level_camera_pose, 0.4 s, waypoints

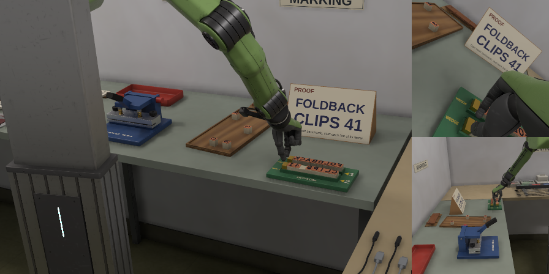R 179 746 1522, 3 100 -3, 53 1 85, 1, tips 15 35 124, 16 59 124, 7 43 68, -10 41 62. Base. Camera 813, -3 41 91, 100 6 0
R545686631503600497553501585001t500500500i500500500m500500500r500500500 B500500500

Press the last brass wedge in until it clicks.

R545684631502600496553502585014t500491500i499509501m500501504r500499504
